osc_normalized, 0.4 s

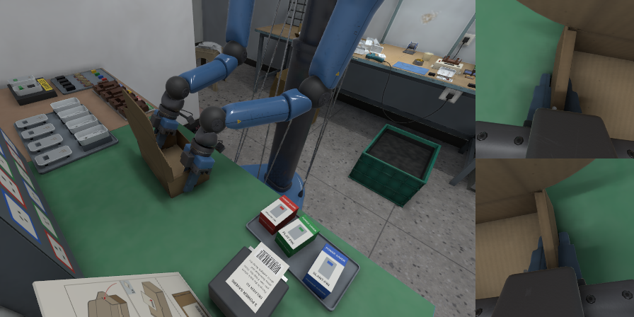R 534 -116 28, 50 0 -86, -1 -100 0, 13. L 532 104 20, 47 1 -88, -1 -100 -2, 13. Base. Camera 708 525 542, -49 -55 -67, -78 62 6

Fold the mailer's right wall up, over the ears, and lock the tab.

[0.001, -0.008, -0.028, 0.001, -0.003, 0.009, 0.73, 0.000, -0.001, -0.006, 0.006, 0.000, 0.000, 0.73, 0.000, 0.000, 0.000]
